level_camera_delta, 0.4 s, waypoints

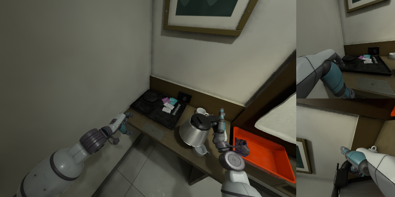R 345 475 386, -64 -35 68, 66 21 72, 0, tips 83 118 99, 31 46 75, 7 55 73. L -112 561 370, 48 82 31, -3 36 -93, 61, tips 21 -3 154, 21 -113 155, 9 -54 93. Base. Head 2 42. Camera 1469, 0 67 74, 100 0 0

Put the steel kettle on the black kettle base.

R463505572499546503500t500500500i501503498m501502496 L500499500500500500483t500490498i502517487m500500500 B500500500
